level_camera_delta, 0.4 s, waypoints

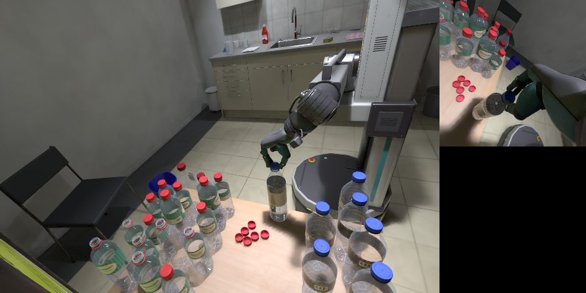R 89 434 518, 0 100 0, -78 0 62, 21, tips 15 29 122, 25 65 123, 5 65 122, -8 28 64, -17 31 56. Camera 1409, -11 54 83, 98 20 0

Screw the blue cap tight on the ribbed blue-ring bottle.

R500500500501508500503t500499500i501501500m500501500r500500499l500500499
